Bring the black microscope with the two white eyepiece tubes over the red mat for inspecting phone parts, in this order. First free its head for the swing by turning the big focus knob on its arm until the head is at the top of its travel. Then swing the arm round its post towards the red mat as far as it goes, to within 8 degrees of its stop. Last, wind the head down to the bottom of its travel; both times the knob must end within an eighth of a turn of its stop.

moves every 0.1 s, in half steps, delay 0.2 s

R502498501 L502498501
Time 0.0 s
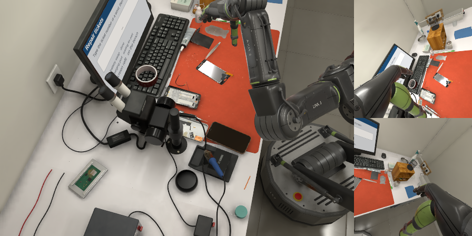C560 R616679490501600499452501587096t515488623i521606624m504606625r487607622l472604602e695652501 L529691434501600500548499412096t515512623i521394624m504394625r487393622l472396602e555683351

hold
Li501500500r500511501l500502501
Li502500500m501500500r500542494l502524507
Lm502500500r502564467l506554496
Li502500500r503552448l507562468
Lr502524454l504539454
Lr501504475l502512462
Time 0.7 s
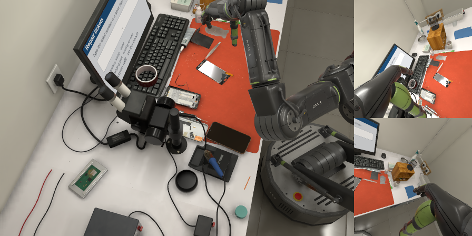C560 R616679490501600500452501587096t515488623i521606624m504606625r487607622l472604602e695652501 L529691434501600500548499412096t515512623i523395624m505394625r488449604l476436606e555683351

hold
Lt500499500i500501500m500501500r500500496
L497510503492504499500t500497501i500504501m500502500l500500498
L487528506482512497500t500488503i499509503m500507501r500500497l500500497
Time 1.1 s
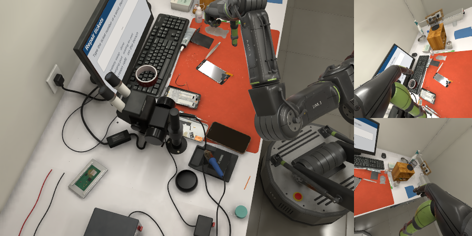C560 R616679490501600500452501587096t515488623i521606624m504606625r487607622l472604602e695652501 L529691434501600500548499412096t515512623i524395624m506394625r490460568l479461561e555683351

L475546507471518497500t500493502i500504501m500502500r500500499l500500499
L468558509463520496500t500499500i500501500m500502500r500500501
L464572509457524494500i500498499
R504500501 L458582507453528494500
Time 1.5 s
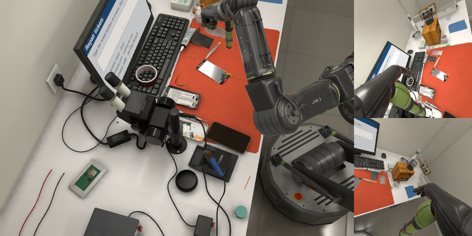C560 R616679490501600500452501587096t515488623i521606624m504606625r487607622l472604602e695652501 L525698434502599483539484410089t515504625i523402627m506398626r490460565l478461559e553678357

L453592505448530494500
L452598502447530494500
L449602497445532493500
L448604494443532492500
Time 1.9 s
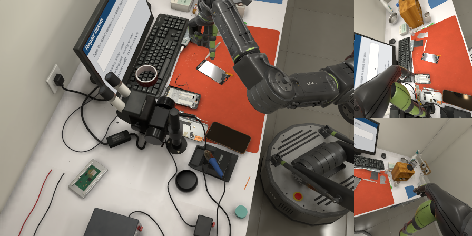C560 R616679490501600500452501587096t515488623i521606624m504606625r487607622l472604602e695652501 L515717434500585448519449416092t515508624i523403627m506398625r490460566l478461560e548671374

L451600489443532492500
L454596481445534493500
L456586476447534494500
L460574471449530493500
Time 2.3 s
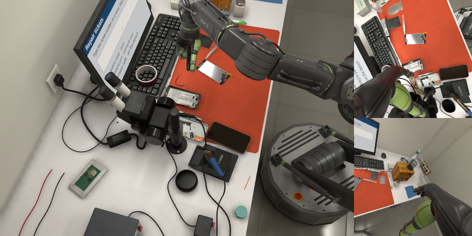C560 R616679490501600500452501587096t515488623i521606624m504606625r487607622l472604602e695652501 L503738431488556418496417444092t515508624i523403627m506398625r490460566l478461560e543674399

L468562468453528494500
L473550465457526496500
L477536465469520496500
L482522469486510499500
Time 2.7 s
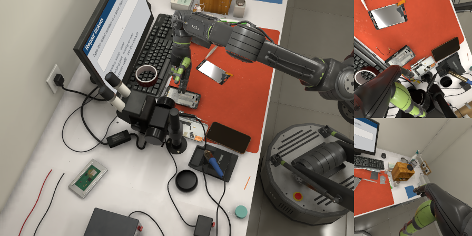C560 R616679490501600499452501587096t515488623i521606624m504606625r487607622l472604602e695652501 L493753424471524407482403481092t515508624i523403627m506398625r490460566l478461560e541684415

L490512477496504500500
hold
L503498499500500500500
hold
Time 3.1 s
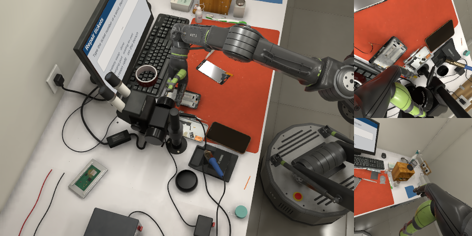C560 R616679490501600499452501587096t515488623i521606624m504606625r487607622l472604602e695652501 L489758418464514408480402493092t515508624i523403627m506398625r490460566l478461560e540687415

Lt500499500i501494498m500501500
L492490493500500496500t500494500i501504498m500505500
L478480485497500486500
L475480477497500481500t500494500m500505500
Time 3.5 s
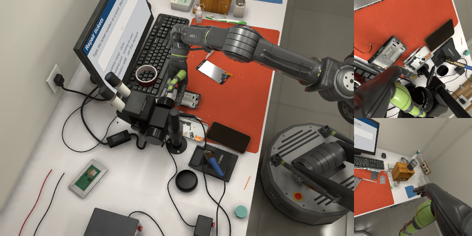C560 R616679490501600499452501587096t515488623i521606624m504606625r487607622l472604602e695652501 L489758418464514408480402493091t515507624i523403627m506399625r490460566l478461560e540687416

L483488472495500481500t500496500i500501499m500505500
L495494474495500485500t500498500m501500500
L500496485497500492500t500494501i500503501m500502500r500500499l501500499
L501496492t500499500i500500501m500502500l501500500
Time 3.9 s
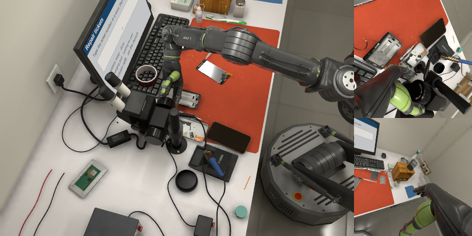C560 R616679490501600499452501587096t515488623i521606624m504606625r487607622l472604602e695652501 L484755413467516407467406496078t515500624i524408625m506405625r490460566l478461560e538691415

L501498496499500497500i500499500
hold
hold
hold
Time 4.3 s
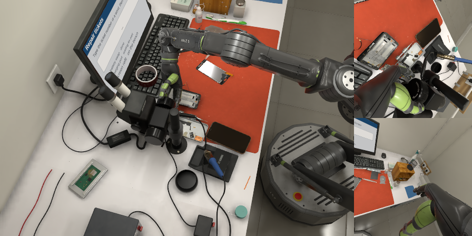C560 R616679490501600499452501587096t515488623i521606624m504606625r487607622l472604602e695652501 L484755411467516407463407497076t515498624i524408626m506407625r490460566l479461559e538692415

hold
L504496500
L505494498
L505494498
hold
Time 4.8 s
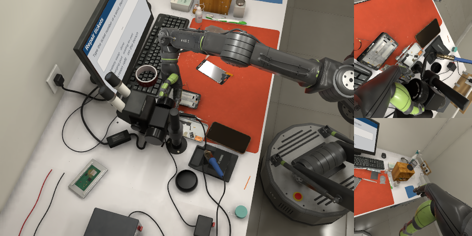C560 R616679490501600499452501587096t515488623i521606624m504606625r487607622l472604602e695652501 L484755412467515407464407497076t515499624i524407625m506407625r490460566l479461559e538691415

hold
L504494500t500494500i500506500m500506500
L504490500501500503500t500497500i500502500m500501500
Lt500486500i499506500m500506499r500500499l500500499
Lt500495500i500505500m500505500r500500501l500500501
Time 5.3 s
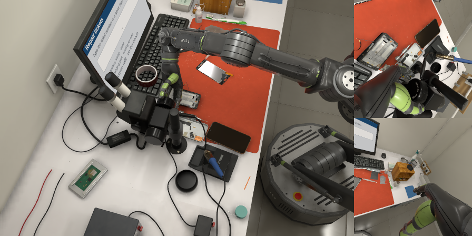C560 R616679490501600499452501587096t515488623i521606624m504606625r487607622l472604602e695652501 L484754412467516407464407497071t515496624i524410625m506410625r490460566l479461559e538690414

L503498499501500503500t500496500l500500501
L503496499503500510500t500499500i500501500m500501500r500500501l500500501
L503496499510496540500t501485499i499505500m500506499r500499498l500500498e507466481
L503496499519492572500t502474496i499512499m500512498r500500497
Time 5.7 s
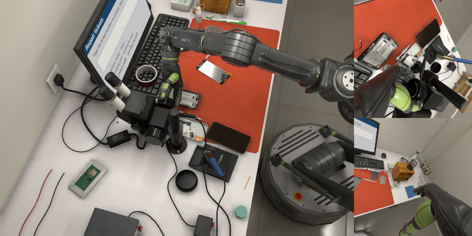C560 R616679490501600499452501587096t515488623i521606624m504606625r487607622l472604602e695652501 L484754411467516407466406496062t515490624i524414625m506413625r490460566l479461560e538689413

L503496499523490587500t502470494i499516499m500516497r500500497l501500497
L500496500527488588500t501475495m500516498r500500497l501499497
L500496500528488587500t501477496r500500497e508474475
L500494500529490589500t500481497i498513500m499514499r500500497l500500498e502488479
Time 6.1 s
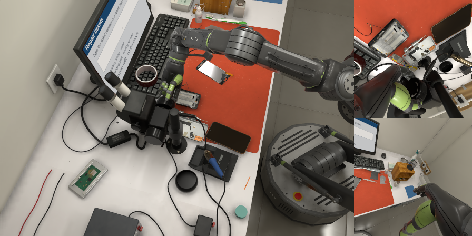C560 R616679490501600499452501587096t515488623i521606624m504606625r487607622l472604602e695652501 L485754411466511407517403483058t516485624i525413625m507412625r490460564l479461557e542678407

L500492500531490590500t499484498i497512500m499512499r500500497l500500498
L500490500532492588500t498487498i497510500m499510499l500500498
L500488500534494589500t497489498r500499497l500499498e490522503
L502488501534494589500l500499498e484538502
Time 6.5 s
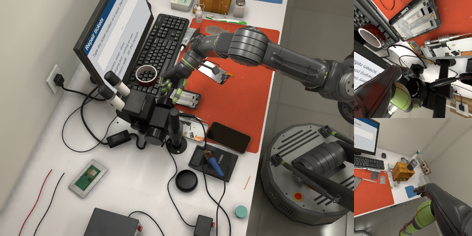C560 R616679490501600499452501587096t515488623i521606624m504606625r487607622l472604602e695652501 L485755411466511407572439467058t518486625i525413626m507412625r490460560l479460554e542676405

L504490500534496589500t495487498i498511499m499511499r500499498l500499498
L504490500531500585500t495484498i498512499r500499498l500499498e489544543
L504492500518500552500e495528539
L504492500505500519500m500507499r499499499
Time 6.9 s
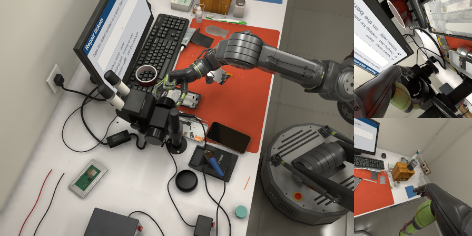C560 R616679490501600499452501587096t515488623i521606624m504606625r487607622l472604602e695652501 L484755412462511408592504462058t518487624i525414625m506414625r490459557l478459552e539685409

Lt496483498i498509500r499498499
Lt496484498i498508500m500505500
Lt497488499i498506500m500504500r500499500
R504498500 L500496500t499496500i499502500m500501500r500501500
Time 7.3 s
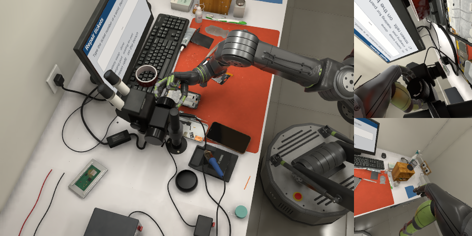C560 R616679490501600499452501587096t515488623i521606624m504606625r487607622l472604602e695652501 L484755412459509409590520462058t517488625i525414625m507415625r490457556l478458551e539686411

L497500501t500501500i500499500m500499500
L499500502501500498500t500503500i500497500m500497500r500501500
L500500500497500490500t500504500i500494500m500494500
L500498500486500460500t499509500i499493500m500493500r500500503l500502504
